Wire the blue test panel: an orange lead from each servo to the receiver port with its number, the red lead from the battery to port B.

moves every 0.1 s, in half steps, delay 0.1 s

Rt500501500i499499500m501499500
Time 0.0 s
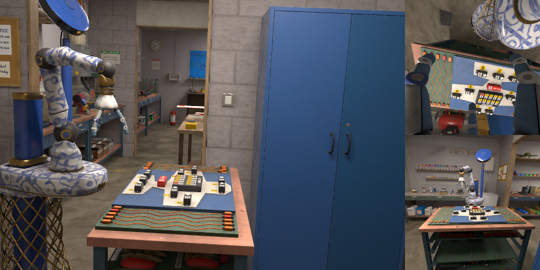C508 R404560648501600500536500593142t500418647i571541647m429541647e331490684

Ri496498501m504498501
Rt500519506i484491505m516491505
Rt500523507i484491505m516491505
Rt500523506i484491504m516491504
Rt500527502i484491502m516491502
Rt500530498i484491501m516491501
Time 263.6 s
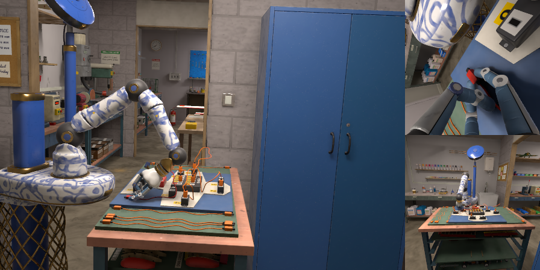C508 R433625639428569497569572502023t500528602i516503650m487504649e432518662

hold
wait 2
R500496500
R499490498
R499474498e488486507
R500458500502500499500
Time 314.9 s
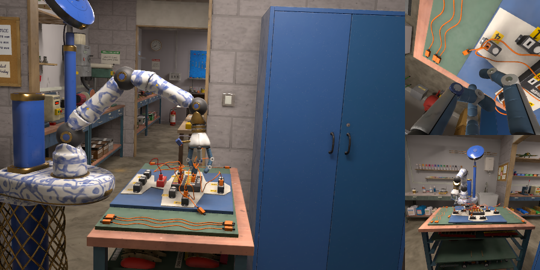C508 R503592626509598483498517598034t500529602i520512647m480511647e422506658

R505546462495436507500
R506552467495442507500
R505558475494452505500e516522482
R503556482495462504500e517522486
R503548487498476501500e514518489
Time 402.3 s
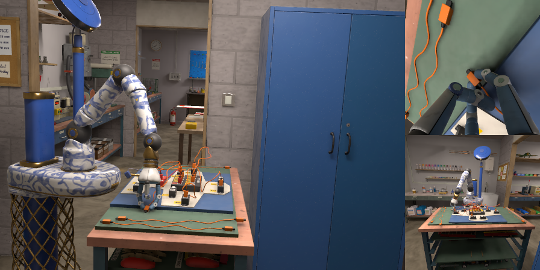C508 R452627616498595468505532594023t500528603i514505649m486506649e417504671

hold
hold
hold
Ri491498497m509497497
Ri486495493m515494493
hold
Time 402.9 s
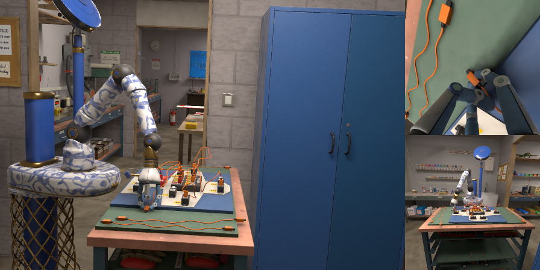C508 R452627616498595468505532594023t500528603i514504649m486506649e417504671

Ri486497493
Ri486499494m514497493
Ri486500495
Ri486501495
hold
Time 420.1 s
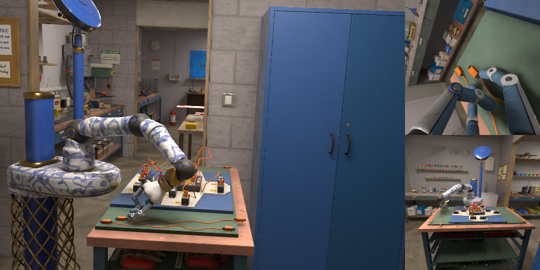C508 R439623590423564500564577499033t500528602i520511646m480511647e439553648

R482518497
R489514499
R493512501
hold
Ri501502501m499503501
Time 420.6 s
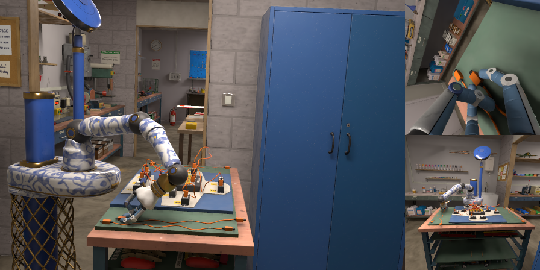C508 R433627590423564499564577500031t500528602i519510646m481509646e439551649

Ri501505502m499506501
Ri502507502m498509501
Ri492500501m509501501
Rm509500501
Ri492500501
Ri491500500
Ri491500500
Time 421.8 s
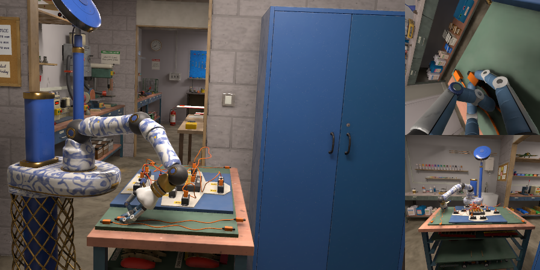C508 R433627590423564499564577500024t500528602i512506649m484507648e439551649

hold
hold
hold
Ri489495494m512495496
hold
Rm512496496
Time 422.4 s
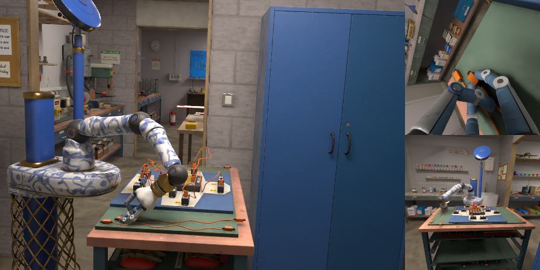C508 R433628590423564499564577500024t500528602i512506649m484507648e439551649

Ri489498495m512499496
hold
Rm512498496
hold
hold
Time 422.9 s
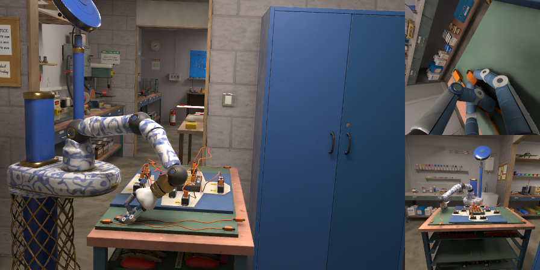C508 R433628590423564499564577500022t500528602i513503648m485505648e439551649

hold
Ri487496493m515496493
Ri486496493
hold
Ri486499494
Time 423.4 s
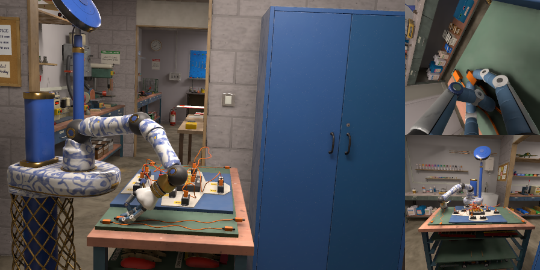C508 R433628590423564499564577500022t500528602i513502647m485504648e439551649

hold
Rt500500499
hold
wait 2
R500496500
R500490500
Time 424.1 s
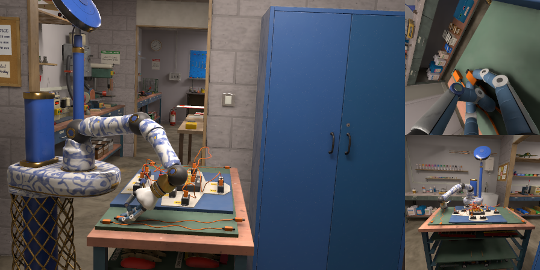C508 R433628590423564499564577500022t500528601i513502647m485503648e439551649

R500476503
R502464506496502498500
R508450519489506496500
R515440537482508491500
R522436559474512487500
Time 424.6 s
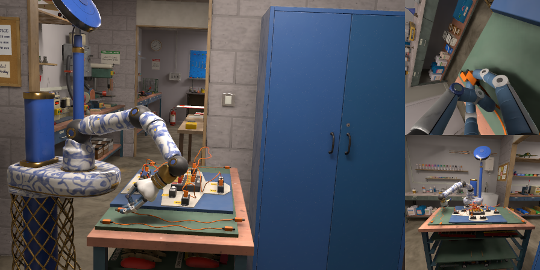C508 R434619592425566498566575495022t500528601i513502647m485503648e439545652

R529436577467516485500e496422593
R535444595464520481500e491426607
R541450608460524476500
R542454615459526474500
R542458615459526474500
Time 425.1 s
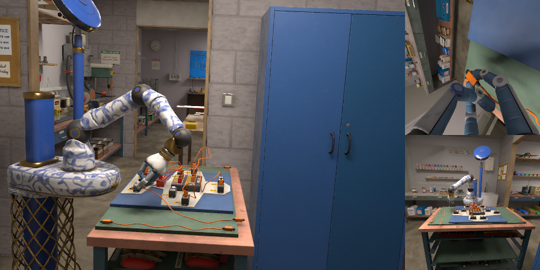C508 R445603619439577485575551457022t500528601i513502647m485503648e434521683

R542460615460528473500
R543460617463528471500e454464602
R545458616465528469500e451472599
R543460617465528469500
R543462617466530468500
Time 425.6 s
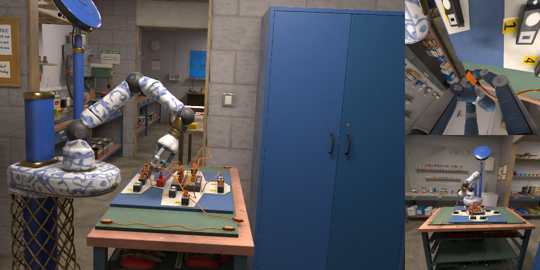C508 R456594646454584471570514430022t500528601i513502647m485503648e424512705

R543462617467530465500
R543464617468530464500
R543468617470530463500e458514578
R543472617473530463500e464526576
R544476618474528462500e468534572
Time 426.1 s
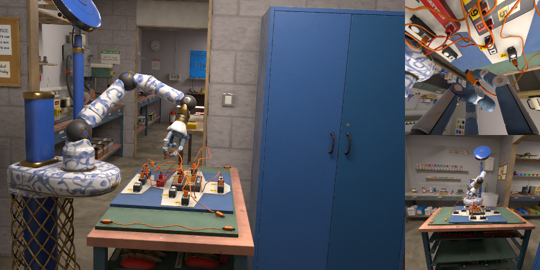C508 R468585677473586456547472416022t500528601i513502647m485503648e411511727

R545484616474528459500e473542568
R541494611476528458500e478548564
R535512598480526459500e482554561
R529532580483524463500
R521556555486520467500
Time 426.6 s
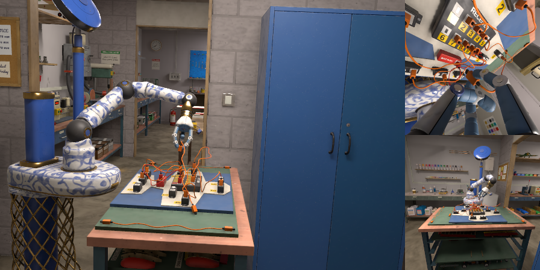C508 R480584707493581441506442419022t500528601i513502647m485503648e404526747

R515574537490516472500
R507582518492510481500
R501584507496506488500
R500570500
R499552498
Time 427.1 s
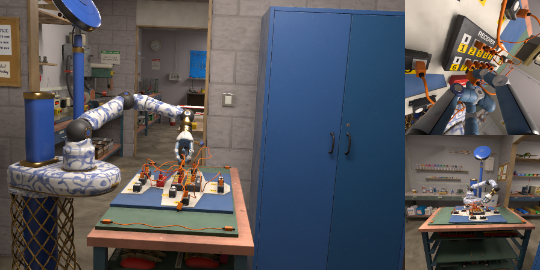C508 R483604712499577437489437423022t500528601i513502647m485503648e404539755

R500534500502500499500
R500522500
hold
R499502498
hold
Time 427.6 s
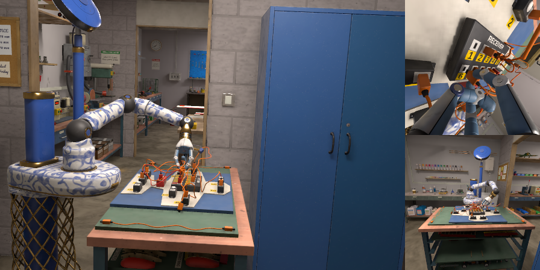C508 R483610712500578437489438423022t500528601i513502647m485503648e404541755

hold
hold
hold
R501502502496502501500
R500506503490504503500
R500508503488504504500
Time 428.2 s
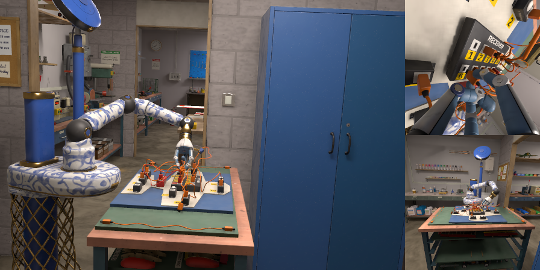C508 R483610713498576435488435425022t500528601i513502647m485503648e405543756

R500508503490504503500
R501508502
R501510502
R500512500
R500514500
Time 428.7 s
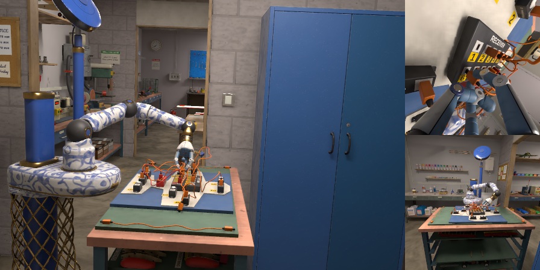C508 R483613713496572431488431428022t500528601i513502647m485503648e406547756

R500516500
R500520500
R500522500
R500518500500500500500
R498512501
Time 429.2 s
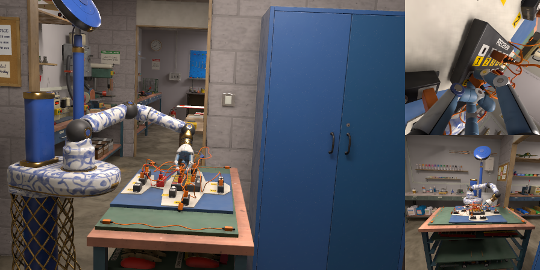C508 R483616713496572431488431429022t500528601i513503648m485505648e407549757

hold
R499502498
R500496497
hold
R500498500
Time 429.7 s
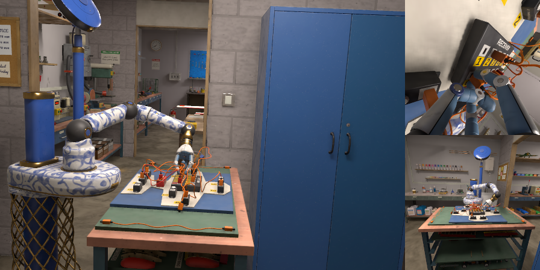C508 R483616713496572431488431429022t500528601i513503648m485504648e407549757

hold
hold
Rt500500501i506503500m494503500
Rm493504500
Rt500500499i506504499m494504499
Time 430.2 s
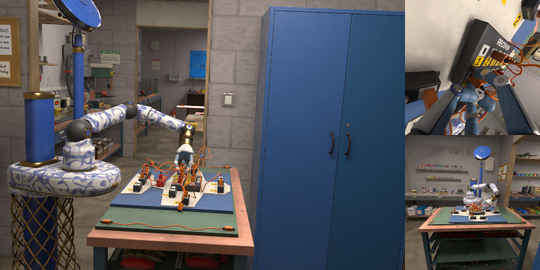C508 R483616713496572431488431428026t500528602i516505647m482506648e407549757

Ri507505500m494504500
Ri503505500m499503500
Ri501504500m501503500
Rm502502499
Rt500500501
Rt500500502
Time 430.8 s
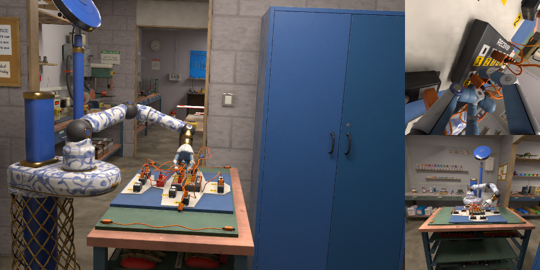C508 R483616714496572431488431428033t500528602i520511647m480511647e407549757

Ri500501500
hold
Rm500501500
R499498498
R499490498
R500482500
R500478497
R499476493e496494501
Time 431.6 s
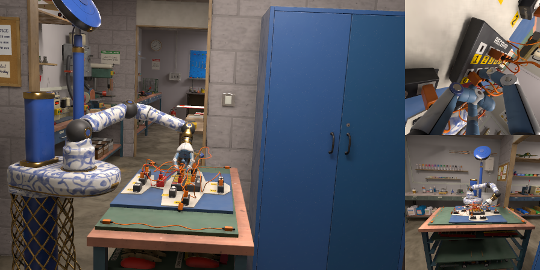C508 R483614713496572431488431428033t500528603i520511647m480512647e407548756

R498480491
R497486493
R499492496
R500496497
hold
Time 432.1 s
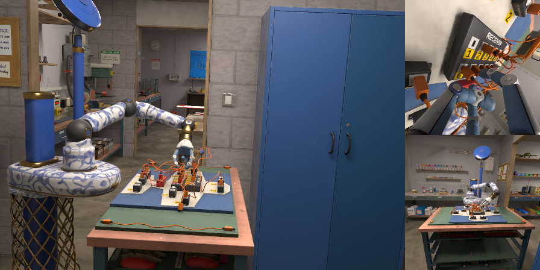C508 R482610712496572431488431428033t500528603i520511647m480512647e406546756

hold
Ri492495500m508496500
Ri486492493m514492493
Ri486492493m514492493
Ri486492492m513492492
Ri487493491m513493491
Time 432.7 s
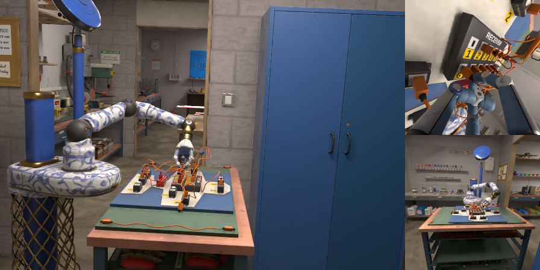C508 R482610712496572431488431429016t500528603i508504642m491504642e406546756

Ri487494491m513494491
hold
Ri488497493
Ri488498493m512498493
Rt500500497
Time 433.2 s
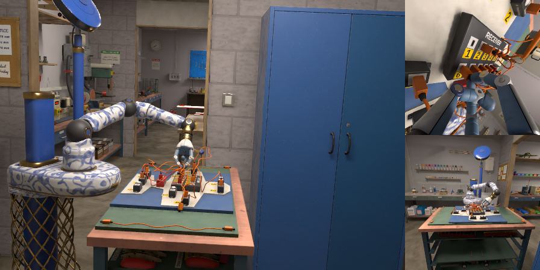C508 R482610712496572431488431429013t500528603i507501640m492501640e406546756

hold
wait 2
R500504497
R502506496
R502512499
R501516502t500500502
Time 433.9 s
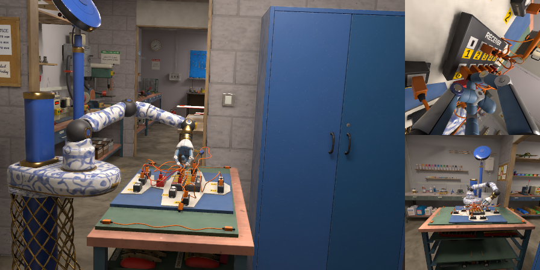C508 R482610711496572431488431429013t500528600i507501640m493502640e406546756

hold
Ri488496493
Rt500500498
Rt500499498
Ri505503500m494504502
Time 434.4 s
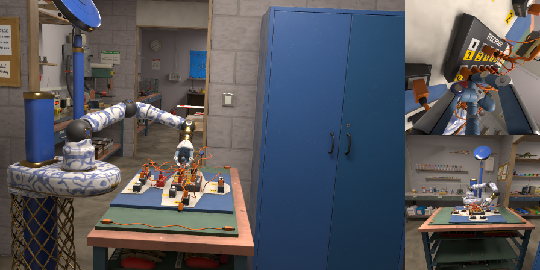C508 R483611711496572431488431429014t500528600i508503640m493503640e406547756

Ri506504499m494504499
Ri506504499m494504499
Ri507503499m493503499
Rt500501501i510506504m489506504
Rt500501502i506504505m494504505
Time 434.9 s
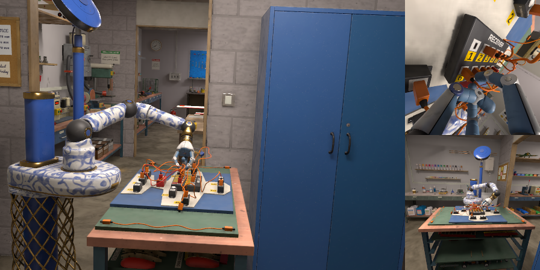C508 R483612711496572431488431428024t500527600i515507639m485508639e406547756

Rt500501502i501502503m499502503
Ri499501503m501500503
Rt500500499i500501503m500500503
Rt500499498
hold
hold
